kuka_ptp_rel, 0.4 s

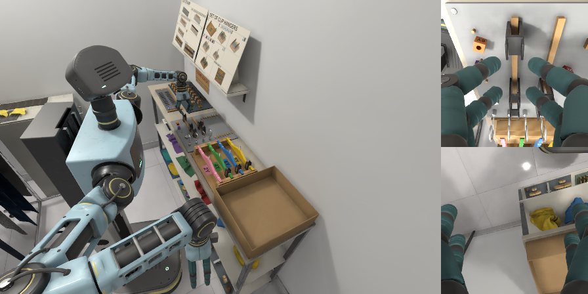R joints 47 117 -38 136 -69 85 117, 290 -374 215, 0 0 -100, 0 100 0, 112, tips 19 -66 131, 19 66 131, -19 66 131, -19 -66 131. L joints 76 102 -90 82 -70 78 -8, 328 582 88, 7 -25 -97, 96 26 0, 27, tips 18 21 132, 19 -21 131, -19 -21 131, -19 21 131. Torso joints 683. Base. Camera 260 -618 874, 20 71 -67, 98 -20 7

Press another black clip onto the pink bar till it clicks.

L: PTP_REL {A1 -1.33, A2 -0.96, A3 -1.99, A4 -0.77, A5 0.96, A6 -3.14, A7 -0.52}
L: GRIP(26.7)
